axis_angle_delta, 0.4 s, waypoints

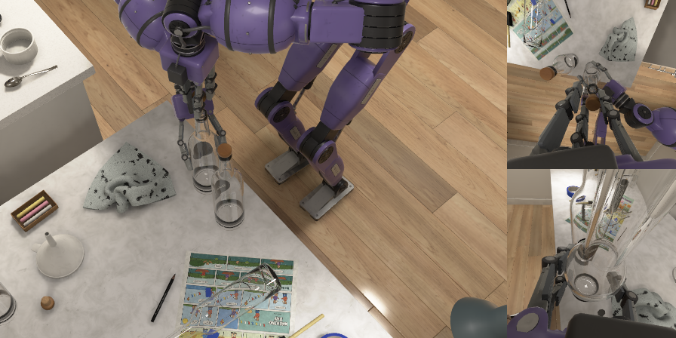R 539 144 134, 31 73 -61, 92 -39 0, 72. L 544 141 377, 0 0 -100, 42 -91 0, 27. Camera 999 894 1526, -33 -40 -86, -77 64 -1

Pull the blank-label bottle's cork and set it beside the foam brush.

right position: -0.1 0.1 0.0; rotation: -1.00 -0.05 -0.08 0.5; gripper: 11.2
left position: 0.0 4.8 -0.3; rotation: -0.11 0.00 -0.99 2.9; gripper: 0.0
